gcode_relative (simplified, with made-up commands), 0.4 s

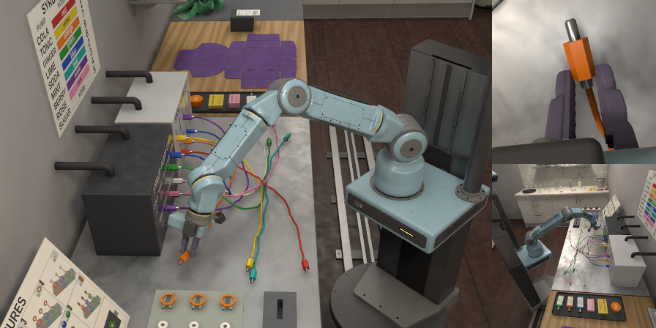R 749 -162 50, 42 8 -90, 33 -94 7, 16. Base. Camera 1356 788 1128, -53 -62 -58, -74 67 -3

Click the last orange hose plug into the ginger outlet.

G91 G1 X-27.0 Y-7.3 Z42.6 A0.9 B0.0 C-15.7 S0.0
